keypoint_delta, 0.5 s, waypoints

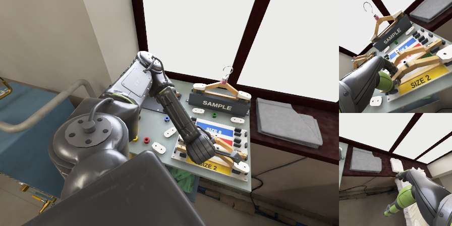R 517 241 154, 0 100 0, 81 0 59, 96, tips 15 -12 123, 21 106 124, 4 106 125, -13 107 122, -28 104 102. L 129 559 301, 0 100 3, -29 3 -96, 8, tips 15 -35 124, 23 -58 125, 6 -59 125, -10 -42 57, -22 -41 51. Base. Head 54 48. Camera 639, 0 74 67, 100 0 0

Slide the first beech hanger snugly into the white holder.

R500500500 L491511504515499503510500487t503477491i498513495m499510495r499499499l500500500 B500500500
